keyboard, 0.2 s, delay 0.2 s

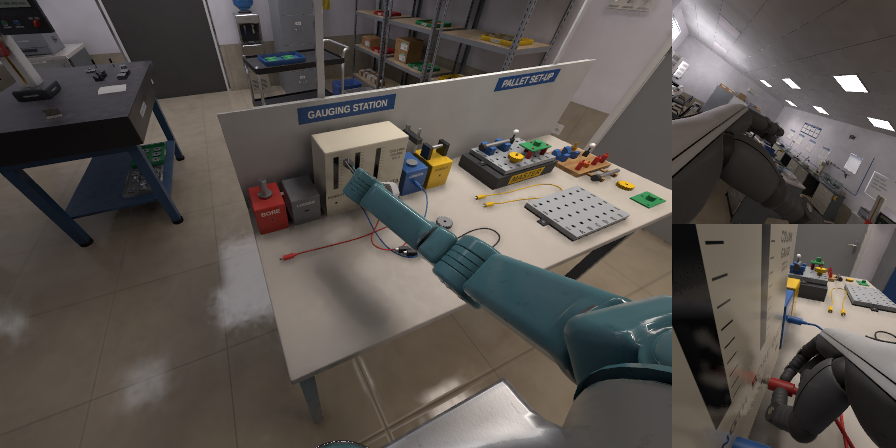R 126 505 614, -15 83 53, 96 0 27, 2, tips 18 34 106, 18 56 109, 6 45 63. L -417 -90 -162, -49 4 87, 82 37 44, 96, tips 15 12 123, 21 -106 124, 4 -106 125. Base. Head -22 45. Camera 544, 0 71 71, 100 0 0

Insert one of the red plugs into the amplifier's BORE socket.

R> a3 r1 w6 e1 x2 thumb 1 5 -3 index 1 -4 -4
